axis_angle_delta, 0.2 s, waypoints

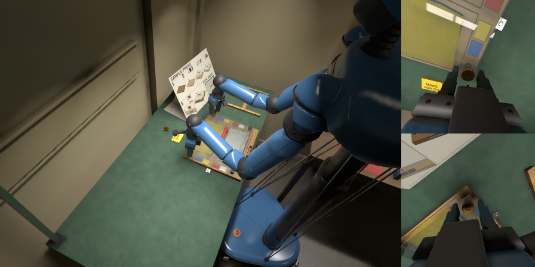R 587 -134 46, -1 0 -100, -21 -98 0, 45. L 493 196 45, 0 0 -100, -43 90 0, 45. Base. Camera 44 812 1069, 36 -55 -75, -77 -63 9

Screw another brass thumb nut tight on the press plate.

right position: 0.0 0.0 0.0; rotation: -0.52 0.42 0.74 0.1
left position: 0.0 0.0 0.1; rotation: 0.00 0.00 1.00 3.5
base: 0.0 0.0 0.0
